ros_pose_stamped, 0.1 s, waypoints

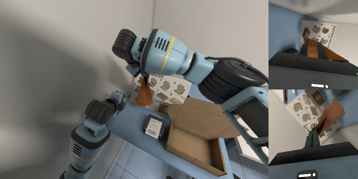R 605 -65 1124, 45 -46 -77, -36 69 -63, 2. L 551 61 991, 81 -30 -51, 41 -33 85, 30. Base. Camera 183 0 1359, 78 0 -63, 0 -100 0
right_pose: {position: {x: 0.6054, y: -0.0647, z: 1.1244}, orientation: {x: -0.251, y: 0.905, z: -0.301, w: 0.164}}
right_gripper: {position: 0.0019}
left_pose: {position: {x: 0.5514, y: 0.0607, z: 0.9906}, orientation: {x: 0.752, y: 0.436, z: 0.316, w: 0.381}}
left_gripper: {position: 0.0296}
base: {forward: 0.0000, left: 0.0000, turn_left: 0.000}

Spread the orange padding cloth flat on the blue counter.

right_pose: {position: {x: 0.5903, y: -0.0398, z: 1.1244}, orientation: {x: -0.105, y: 0.957, z: -0.249, w: 0.103}}
right_gripper: {position: 0.0000}
left_pose: {position: {x: 0.5264, y: 0.0407, z: 0.9806}, orientation: {x: 0.749, y: 0.452, z: 0.335, w: 0.350}}
